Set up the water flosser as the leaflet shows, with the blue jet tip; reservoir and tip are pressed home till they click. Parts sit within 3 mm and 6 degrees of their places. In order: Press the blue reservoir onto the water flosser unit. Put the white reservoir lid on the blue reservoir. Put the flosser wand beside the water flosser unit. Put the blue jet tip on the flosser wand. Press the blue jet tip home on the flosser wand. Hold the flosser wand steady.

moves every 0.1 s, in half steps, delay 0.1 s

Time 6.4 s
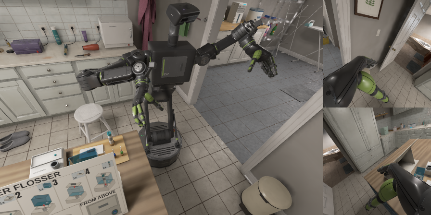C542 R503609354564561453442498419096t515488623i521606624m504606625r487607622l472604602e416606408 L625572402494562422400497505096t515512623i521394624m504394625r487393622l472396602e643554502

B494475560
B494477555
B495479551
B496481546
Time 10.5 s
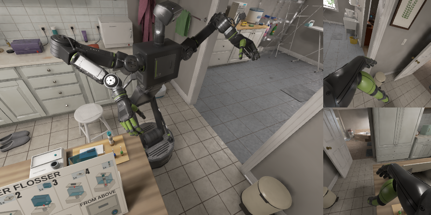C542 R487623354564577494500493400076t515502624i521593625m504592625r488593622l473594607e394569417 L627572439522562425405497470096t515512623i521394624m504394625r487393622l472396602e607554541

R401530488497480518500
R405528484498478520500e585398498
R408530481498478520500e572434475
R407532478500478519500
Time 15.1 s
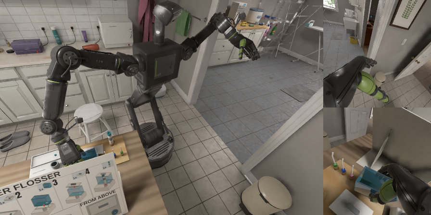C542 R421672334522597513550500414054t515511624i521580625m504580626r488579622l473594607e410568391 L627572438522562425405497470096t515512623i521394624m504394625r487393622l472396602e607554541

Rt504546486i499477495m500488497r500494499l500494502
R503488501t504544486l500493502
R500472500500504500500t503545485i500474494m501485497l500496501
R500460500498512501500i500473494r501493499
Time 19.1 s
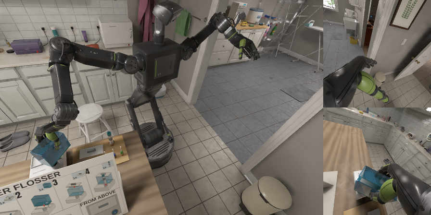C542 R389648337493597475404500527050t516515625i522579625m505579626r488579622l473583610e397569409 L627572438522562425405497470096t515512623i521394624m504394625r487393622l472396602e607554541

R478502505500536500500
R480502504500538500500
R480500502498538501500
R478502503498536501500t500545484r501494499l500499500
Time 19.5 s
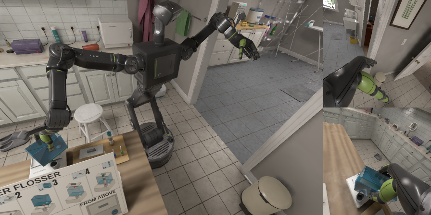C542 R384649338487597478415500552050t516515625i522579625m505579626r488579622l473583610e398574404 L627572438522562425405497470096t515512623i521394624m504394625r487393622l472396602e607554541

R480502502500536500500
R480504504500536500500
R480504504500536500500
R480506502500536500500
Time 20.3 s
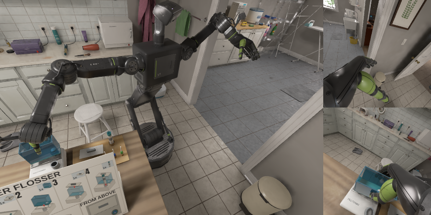C542 R373654339477597488453500588050t514515625i522579625m505580626r488580622l473582609e400589395 L627572438522562425405497470096t515512623i521394624m504394625r487393622l472396602e607554541

hold
R501498502
hold
hold
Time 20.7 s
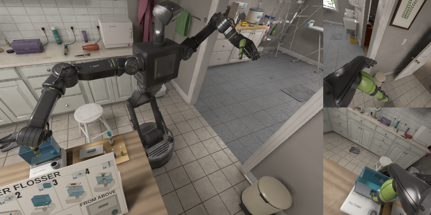C542 R372656339477597489456500590050t514515625i522579625m505580626r488580622l473582609e400591394 L627572438522562425405497470096t515512623i521394624m504394625r487393622l472396602e607554541

hold
R499496496504500501500
R498498492510502499500
R499500492511502496500
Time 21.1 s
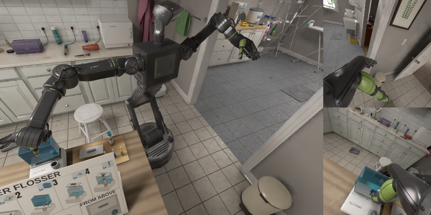C542 R372656338477597491456498590050t514515625i522579625m505580626r488580622l473582609e400592393 L627572439522562425405497470096t515512623i521394624m504394625r487393622l472396602e607554541

R500500494510502497500
R502504499506502500500
R503510501t504545484i498474494l500499500
R500506500500500500500
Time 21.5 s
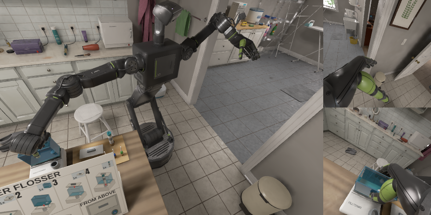C542 R372658337479598497457493590050t514515625i522579625m505580626r488580622l473582609e403603390 L627572438522562425405497470096t515512623i521394624m504394625r487393622l472396602e607554541

R499500496
R499498496498500501500
R499498496496500501500
R496498501492500502500
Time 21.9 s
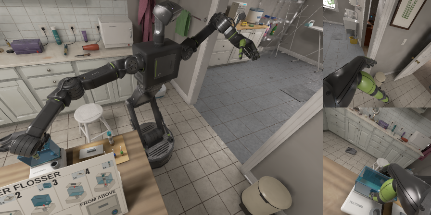C542 R372659336479598497457494590049t515515625i520579625m504580626r488580621l473581609e405605389 L627572438522562425405497470096t515512623i521394624m504394625r487393622l472396602e607554541

R500502506488500502500
R503506510488498502500
R505506509490500501500m500485496r500494500l499498500
R504504505
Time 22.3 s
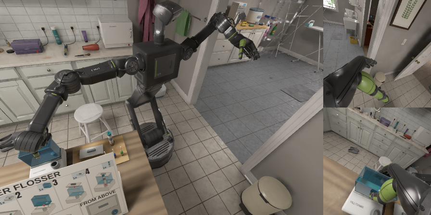C542 R371659337478597490456499590049t515515625i520579625m504580626r488580621l473581609e402598391 L627572439522562425405497470096t515512623i521394624m504394625r487393622l472396602e607553541

hold
R504502499498500501500
hold
hold
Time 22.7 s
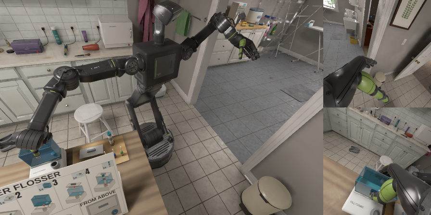C542 R371659338477597488457501590049t515515625i520579625m504580625r488580622l473580609e401594392 L627572439522562425405497470096t515512623i521394624m504394625r487393622l472396602e607553541

Rr500493499l500498500
R504506499
hold
R504504499
R504502499
R504502501
R504504501
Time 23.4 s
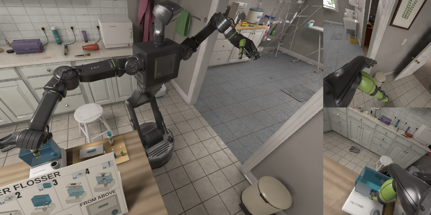C542 R371659338477597488456501590049t515515625i520579625m504580625r487580622l473580609e401594393 L627572439522562425405497470096t515512623i521394624m504394625r487393622l472396602e607553541

hold
R503506501
hold
R506504498
R506502498
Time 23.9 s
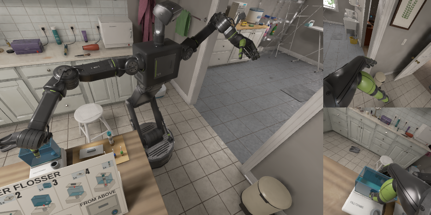C542 R371660338477597488456501590049t515515625i520579625m504580625r487580622l473580609e401593393 L627572439522562425405497470096t515512623i521394624m504394625r487393622l472396602e607553541

R502504499
hold
R503506501
hold
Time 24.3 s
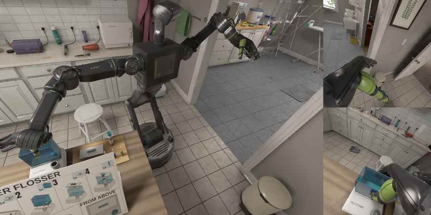C542 R371660338477597488456501590049t515515625i520579625m504580625r487580622l473580609e401594393 L627572439522562425405497470096t515512623i521394624m504394625r487393622l472396602e607553541

R504506499
R503504497
R502504499t503544484i500474494l499497500
R501504502
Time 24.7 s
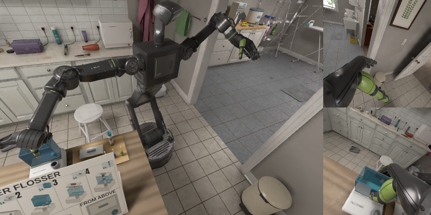C542 R371660338477597488456501590049t515515625i520579625m504580625r487580622l473580609e401594393 L627572439522562425405497470096t515512623i521394624m504394625r487393622l472396602e607553541

hold
R502506499
Rl500496500
R503506501497500499500
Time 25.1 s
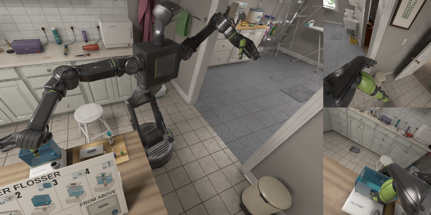C542 R371660338478597488456501590049t515515624i520579625m504579625r487579621l472579609e401594393 L627572439522562425405497470096t515512623i521394624m504394625r487393622l472396602e607553541

R503508501
R503510501497500497500
R503510501495500497500
R504512499495498497500
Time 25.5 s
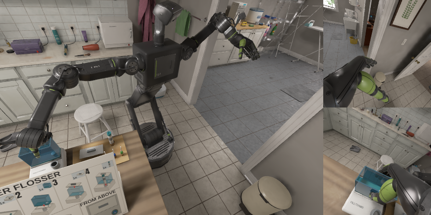C542 R371660338479597486456503590049t515515624i520579625m504579625r487579621l473579609e401592393 L627572439522562425405497470096t515512623i521394624m504394625r487393622l472396602e607553541

R504512499495498497500
R504516499496498499500
R503518497496500499500
R503520495t501545485
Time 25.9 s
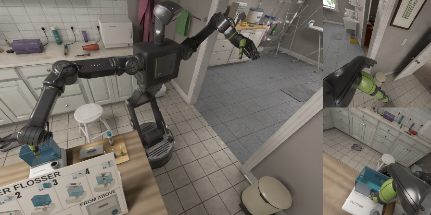C542 R371660339480596483455507589049t516515624i520579625m504579625r487579621l473578609e400588394 L627572439522562424405497470096t515512623i521394624m504394625r487393622l472396602e607553541

R503524495
R503526495t503545484m501487497l500496500
R503526495502500499500
R501522496503502501500
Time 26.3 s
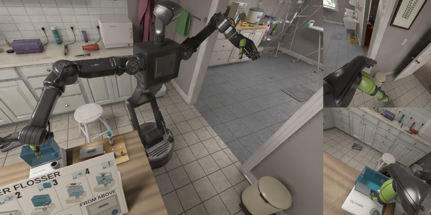C542 R371661339480596482455507589049t515514624i520578625m504578625r487579621l472578609e400589394 L628572439522562425405497470096t515512623i521394624m504394625r487393622l472396602e607553541

R501526496504502501500
R501526496507504502500
R501528496506504504500
R499528498506502504500
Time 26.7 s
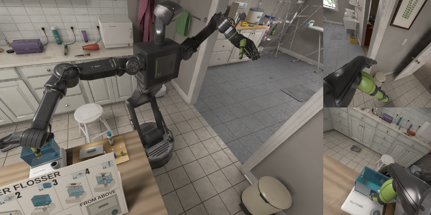C542 R372662339477596486456503590050t515513624i521577625m504578624r487578621l473577609e401593393 L628572439522562424405497470096t515512623i521394624m504394625r487393622l472396602e607553541

hold
R495502497500500500500
hold
hold
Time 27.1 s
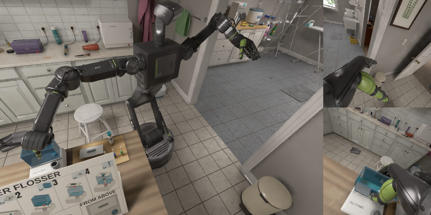C542 R372661338475596487456500590050t515513624i520578625m504578625r487578621l472578609e401594393 L627572439521562425405497470096t515512623i521394624m504394625r487393622l472396602e607553541

hold
hold
R496502499t504540489i500479496m500489498
R496500499t501518498i500491499m500495499r500498500l500498500
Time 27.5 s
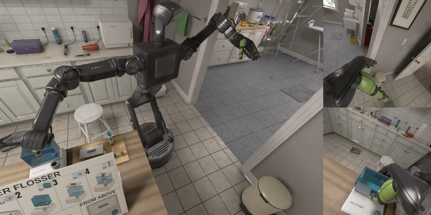C542 R372661338475596487456500590050t514513624i520578625m504578625r487578621l472578609e401594393 L627572439522562425405497470096t515512623i521394624m504394625r487393622l472396602e607553541

Rt500499500i500501500m500501500r500501500l500501500
R498498501t500497500i500503500m500503500r500503500l500503500
R503482501t501496499i500505500m500505500r500505500l500505500
R508460506t501488499i500513500m501513500r500513500l501511500
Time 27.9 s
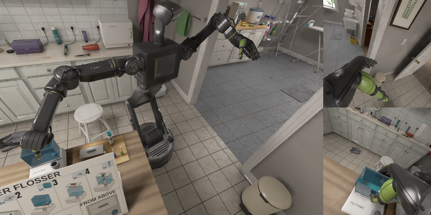C542 R371661338475596488456500590055t514510624i520580625m504581625r487581621l472580609e401594393 L627572439522562425405497470096t515512623i521394624m504394625r487393622l472396602e607553541

R516438510t501491500i501510500m500509500r500508500l500511499
R521426512t500496500i501504500m500504500l500506499
R521430512t500502500
R516446510e505458509
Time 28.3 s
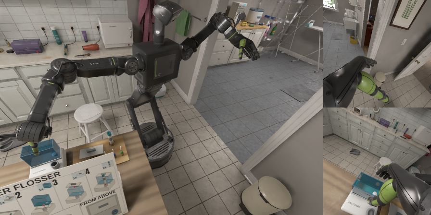C542 R374648340475596488456500590073t515502624i521590625m504590625r487590621l472591608e400586395 L627572438522562425405497470096t515512623i521394624m504394625r487393622l472396602e607554541

R508470506
hold
hold
hold
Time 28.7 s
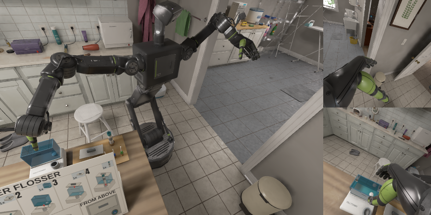C542 R376643340475596488456500590071t515504624i521590625m504590625r487590621l472591608e401580396 L627572438522562425405497470096t515512623i521394624m504394625r487393622l472396602e607554541

hold
hold
R503496503
R505496503
hold
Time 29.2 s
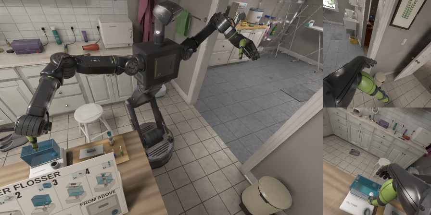C542 R376643341475596488457500590071t515504624i521590625m504590625r487590621l472591608e401580396 L627572438522562425405497470096t515512623i521394624m504394625r487393622l472396602e607554541

hold
hold
Rt500501501l501497501
R501496502t500499501i499502501m500494499r501499500
Rt500494501i497508501m500475490r501484496l501492502
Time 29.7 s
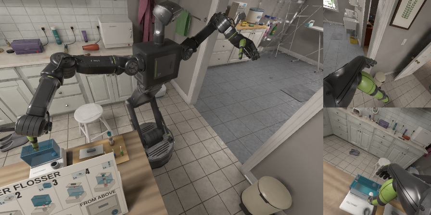C542 R376643341475596488457500590071t515504624i521590625m504589625r487590621l473590609e401580396 L627572438522562425405497470096t515512623i521394624m504394625r487393622l472396602e607554541

Rt500488499i495512499m501461472r501458479l503471498
Rt500487498i495512497m502464459r502456459l507451477
Ri498507498m501481467r503471456l505460455
Rt500495499i498504499m500494483r502491471l503484460
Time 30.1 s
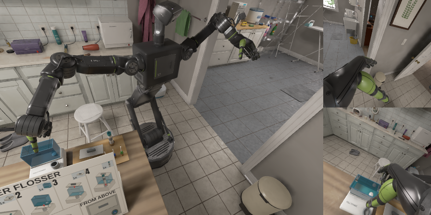C542 R376643340475596488457500590070t515490623i516605624m505544584r490541581l479538585e401580396 L627572438522562425405497470096t515512623i521394624m504394625r487393622l472396602e607554541

Rm501498493l499500476
Rm501500494l500501493
Rr500501496l500501496
hold
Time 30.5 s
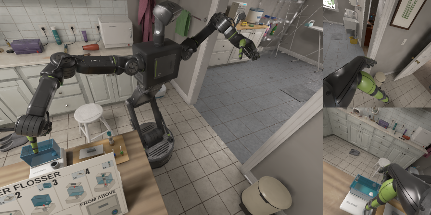C542 R376643341475596488457500590071t515488623i515604624m506543576r490539569l479538562e401580396 L627572438522562425405497470096t515512623i521394624m504394625r487393622l472396602e607554541

Rt501504501i500498501
R516494497t501517501i500488501
R539492492t500516501e510496486
R567490485499502498500t500513500i500488500e520490477
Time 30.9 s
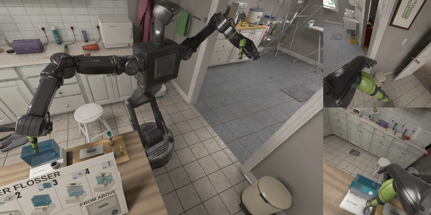C542 R378642340475596488457500590056t515499624i515595626m507544574r490540566l478539560e401580396 L627572439522562425405497470096t515512623i521394624m504394625r487393622l472396602e607554541

R587490483499504498500t500513500i500489500e532480469
R599500487499506498500t500514500i500488500e541470466
R606512495t500514500i500489500e550460465
R600528512501504497500t500510500i500488500e551458469
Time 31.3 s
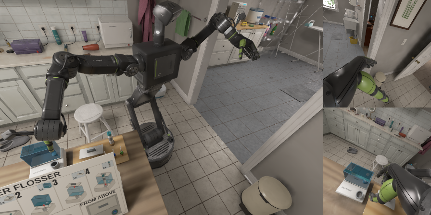C542 R400643337475596488460500592029t515518624i515579626m507544574r490540566l478539560e410574388 L627572438522562425405497470096t515512623i521394624m504394625r487393622l472396602e607554541

R590544530501506497500t500508500i500488500e537474478
R572560546501506496500t500503499i500494499r500500499l500500499
R556570558499506496500t500498500i500498500
R544576559499506496500t500502500i500498500
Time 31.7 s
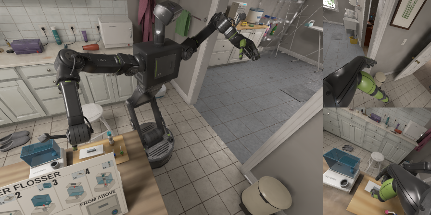C542 R416655345475596490464500593018t515523624i515569625m507544574r490540566l478539559e414572385 L627572438522562425405497470096t515512623i521394624m504394625r487393622l472396602e607553541

R539574555501506497500l501500500
R528568541501504497500t500502500
R517556526t501517496i502482495m500500498r500500499l500500499
R509534514t500503499i500496499m499500500r500500501l500499500
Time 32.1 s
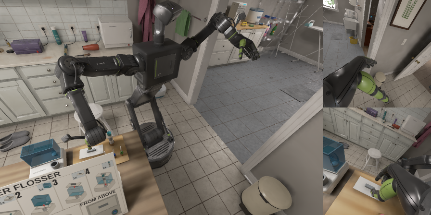C542 R422669354475597491466500594014t515526624i516566625m507544574r490540566l479539559e414577384 L627572438522562425405497470096t515512623i521394624m504394625r487393622l472396602e607553541

Rt500498501i499504501r500500501l500500501
R501500502m500500501
hold
hold
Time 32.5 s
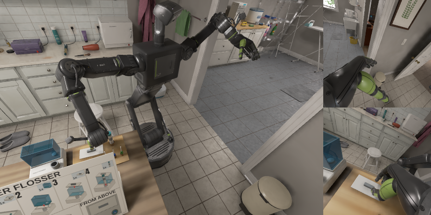C542 R422672355476597491466500594012t515528624i515566625m506544574r490540566l479539560e414580383 L627572438522562425405497470096t515512623i521394624m504394625r487393622l472396602e607553541

R494508502500502500500
R488522502
R485534500
R487538500
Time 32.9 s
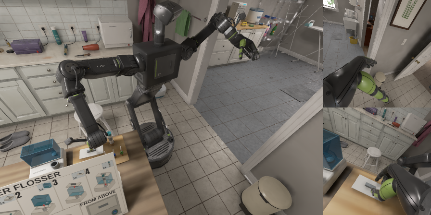C542 R420677355476597492467500594013t515527625i515566625m506544574r490540566l479539560e414582382 L627572438522562425405497470096t515512623i521394624m504394625r487393622l472396602e607553541

R491534499
R494528500
R498516501
hold
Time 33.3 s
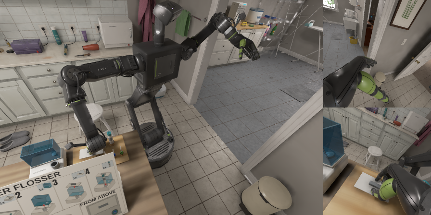C542 R419683354476597492467500594013t515527625i515566625m506544574r490540566l479539560e415585380 L627572438522562425405497470096t515512623i521394624m504394625r487393622l472396602e607553541

R501498502
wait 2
Ri500501500
Rt499499500
R498498501
hold
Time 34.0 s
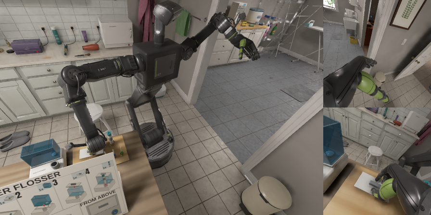C542 R419683354476597491467500594013t515527624i515567625m506544574r490540566l479539560e415585380 L627572438522562425405497470096t515512623i521394624m504394625r487393622l472396602e607553541

hold
Rt500502500i500498500
Rt500505500i500495500
hold
Rt500505500i500495500
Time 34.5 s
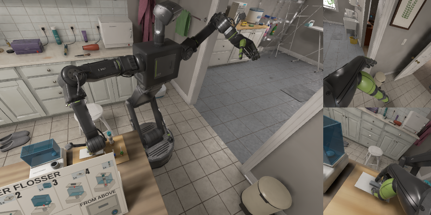C542 R418683354476597491467500594009t515530624i515564625m506544574r490540566l479539560e415585380 L627572438522562425405497470096t515512623i521394624m504394625r487393622l472396602e607553541

Rt500505500i500495500
Rt500505500i501495500
Rt500505500i501495500
Rt500501499i500498499
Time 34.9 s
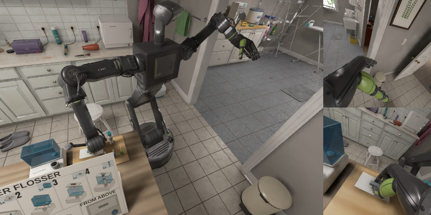C542 R418683354476597491467500594002t515534625i516559626m506544574r490540566l479539560e415585380 L627572438522562425405497470096t515512623i521394624m504394625r487393622l472396602e607553541

Rt500506498i501493498m500500499r500500499l500500499
Rt501512496i502488496m500500497r500500497l500500497
Rt501515495i502486495l501500497
R501486502m500500497r500500497
R501468502t501512496i502489496m500500497r500500497l501501498
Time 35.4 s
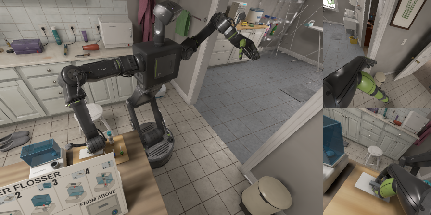C542 R418683354476597491467500594000t515535624i516557626m507544571r490540564l479539557e415585380 L627572438522562425405497470096t515512623i521394624m504394625r487393622l472396602e607553541

R497446503t501507498i501493498m500500497r500500497l500500498
R494426502500498500500m500500497r500500497l500500498
R489410499m500500497r500500497l500500498
R482400497500496500500t501509498i501491497m500500497r500501498l500501498
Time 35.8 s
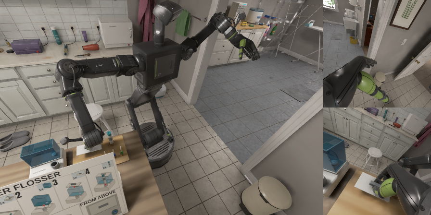C542 R418670354476597491466501594001t515535624i516558626m507544568r491540560l479540555e412581384 L627572438522562425405497470096t515512623i521394624m504394625r487393622l472396602e607553541

R472400492501496502500t502510497i502489496m500500497r500501498l500501498
R460404488501496502500t502512497i502488496m500500497l500501498
R445418484501496502500t501513495i502487495m500501498r499501498
R433432480500496500500t501510497i502490497m500501498l500501499
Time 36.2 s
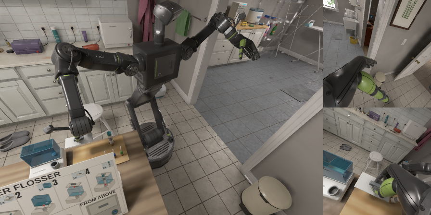C542 R409648351477597490463500593000t515536624i516557626m507545564r490541557l478541552e411565393 L627572438522562425405497470096t515512623i521394624m504394625r487393622l472396602e607553541

R420450473500494500500t501507498i501493498m500500499r499501499
R409468471501494502500r500501500
R404482470501496502500m500500501
R404490470501496502500t501509497i501491497
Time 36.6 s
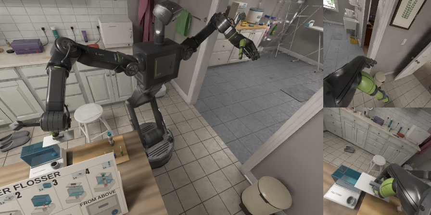C542 R393641345478597490460500592001t515535624i516558626m507545563r490542557l478542551e410564395 L627572439522562425405497470096t515512623i521394624m504394625r487393622l472396602e607553541

R411498472499496503500t502510497i502490496
R422506475499496503500t502512497i502488496r500501499
R446516482t502513496i502487496m500500499
R472524490t501515495i502486495
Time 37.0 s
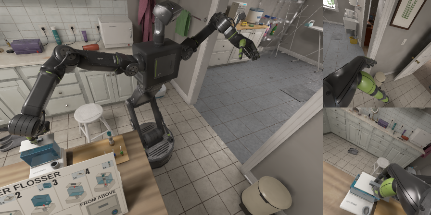C542 R373642339478597490458500591001t515536624i516558626m507545563r490543556l478542551e408572391 L627572438522562425405497470096t515512623i521394624m504394625r487393622l472396602e607554541

R489520497t501514495
R498508501t501509497i502490496
Rt501506498i501493498
Rm500500501r500500501
